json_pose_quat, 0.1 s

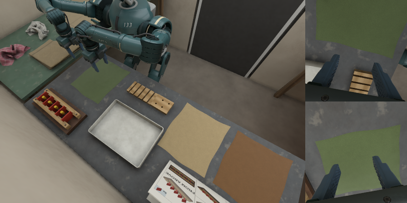R 357 -151 979, 0 1 -100, -100 0 0, 59. L 359 46 984, 1 -1 -100, -100 0 -1, 60. Base. Camera 651 615 1576, -38 -31 -87, -57 82 -4
{"right": {"position": [0.357, -0.151, 0.979], "rotation": [0.002, -0.709, 0.705, 0.002], "gripper": 0.059}, "left": {"position": [0.359, 0.046, 0.984], "rotation": [0.000, 0.707, -0.707, 0.004], "gripper": 0.060}, "base": [0.000, 0.000, 0.000]}

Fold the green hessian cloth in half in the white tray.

{"right": {"position": [0.357, -0.151, 0.973]}, "left": {"position": [0.359, 0.046, 0.978]}}
